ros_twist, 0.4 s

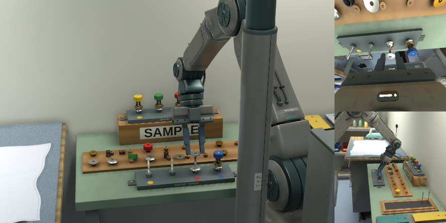R 471 97 82, -47 4 -88, -9 -100 0, 28. Base. Camera -845 465 791, 90 -20 -40, -22 -97 -2

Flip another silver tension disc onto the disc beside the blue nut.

twist: {linear: {x: -0.001, y: -0.002, z: -0.032}, angular: {x: 0.00, y: 0.00, z: 0.00}}
gripper: {position: 0.000}
cmd_vel: {linear: {x: 0.000, y: 0.000}, angular: {z: 0.000}}
